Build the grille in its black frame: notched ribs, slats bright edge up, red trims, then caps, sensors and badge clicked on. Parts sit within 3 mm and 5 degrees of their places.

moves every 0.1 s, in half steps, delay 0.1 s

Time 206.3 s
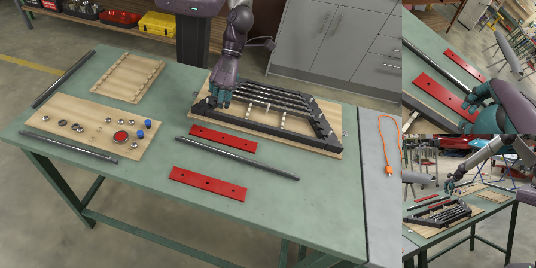C551 R514640397499600497468497405017t515530624i524563625m506563625r490540566l478539560e518533494

R362498466
R362498466500500500500
R362496466
R364496468
R364496468500498498500
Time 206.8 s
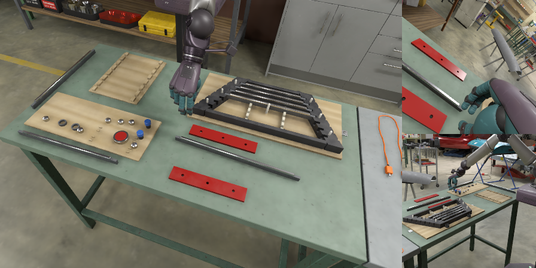C551 R485640390499600498468497405017t515530624i524563625m506563625r490540566l478539560e497532485

R364498468502498498500
R362498466
R362498466
R362498468
R362496468500500500500
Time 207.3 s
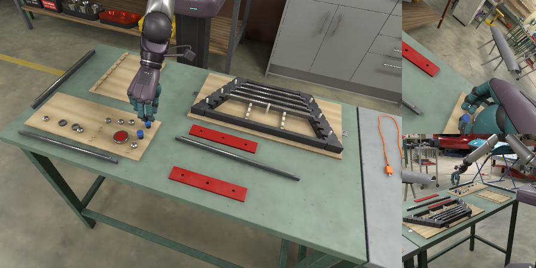C551 R458640382499600499469499405017t515530624i524563625m506563625r490540566l478539560e472536479

R362498468
R364496466
R362498466
R364500468500500498500
R364506468
